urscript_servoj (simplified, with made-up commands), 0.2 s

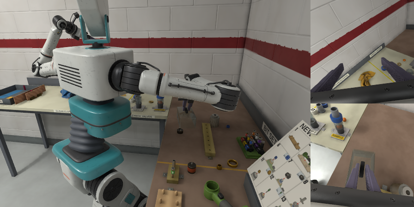R joints 71 55 -82 111 -112 53 16, 528 -150 94, 42 39 -82, 68 -73 0, 20. L joints -27 72 93 131 -96 96 11, 359 482 467, 88 15 -45, 4 -97 -24, 128. Torso joints 328. Base. Camera -379 -713 564, 69 62 -38, 66 -75 -2
right: servoj([1.2305, 0.9607, -1.4317, 1.9300, -1.9542, 0.9203, 0.2735])
right: rq_move(216)
left: servoj([-0.4781, 1.2553, 1.6301, 2.2864, -1.6711, 1.6678, 0.1892])
left: rq_move(0)
set_torso([0.328])
set_base([0.000, 0.000, 0.0000])

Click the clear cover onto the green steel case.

right: rq_move(255)
